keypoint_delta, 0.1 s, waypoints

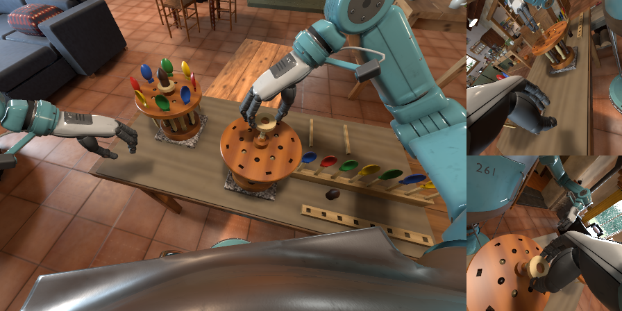R 75 278 269, 1 100 1, -98 1 -21, 45, tips 14 16 124, 21 76 126, 4 76 126. L -289 355 230, 0 100 0, -86 0 -50, 28, tips 15 -25 125, 22 -68 126, 4 -68 125. Base. Camera 550, 0 85 52, 100 0 0

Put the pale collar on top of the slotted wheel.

R501502490483501496511499499t500514498i499490499m500494499 L500500501496501497504501501t500501500i500501500m500500500 B500499500
